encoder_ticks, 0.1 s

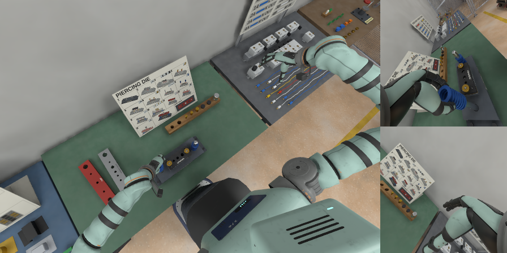R joints 43 127 -30 111 135 -67 33, 377 -440 1303, 0 0 -100, 100 0 0, 81, tips 13 -10 103, 20 89 104, 5 90 105. L joints 57 63 -62 127 84 -62 33, 379 105 1042, 0 1 -100, -49 87 1, 31, tips 12 -17 104, 21 -60 105, 4 -61 105. Torso joints 358. Base. Camera 243 118 1844, 24 -28 -93, -61 -79 8
2533,3498,1710,3310,3588,1289,2420,81,13,-10,103,20,89,104,5,90,105,2700,2770,1343,3490,3005,1345,2421,31,12,-17,104,21,-60,105,4,-61,105,358,0,0,2048

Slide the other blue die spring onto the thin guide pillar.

2534,3498,1709,3311,3588,1290,2419,81,13,-10,103,20,89,104,5,90,105,2684,2762,1338,3484,2983,1355,2414,16,14,-30,101,19,-53,104,5,-55,103,358,0,0,2048
